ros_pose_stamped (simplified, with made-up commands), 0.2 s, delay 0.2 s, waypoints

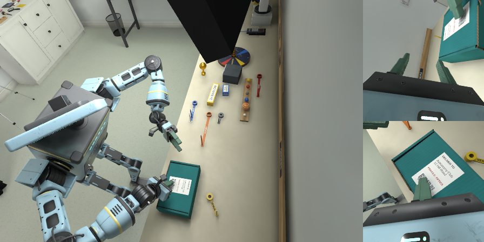R 544 -95 93, 27 59 -76, 91 -41 0, 0. L 554 75 171, 76 -64 -10, -14 0 -99, 70. Base. Camera 822 -385 1082, -26 54 -80, 96 25 -14
right_pose: {position: {x: 0.5439, y: -0.0945, z: 0.0926}, orientation: {x: -0.789, y: -0.508, z: -0.292, w: 0.187}}
right_gripper: {position: 0.0000}
left_pose: {position: {x: 0.5540, y: 0.0751, z: 0.1709}, orientation: {x: -0.341, y: 0.660, z: -0.620, w: 0.254}}
left_gripper: {position: 0.0695}
base: {forward: 0.0000, left: 0.0000, turn_left: 0.000}

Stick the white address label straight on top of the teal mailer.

right_pose: {position: {x: 0.5417, y: -0.0943, z: 0.0832}, orientation: {x: -0.790, y: -0.508, z: -0.288, w: 0.184}}
left_pose: {position: {x: 0.5541, y: 0.0749, z: 0.1698}, orientation: {x: -0.339, y: 0.659, z: -0.622, w: 0.251}}
base: {forward: 0.0000, left: -0.0003, turn_left: 0.000}
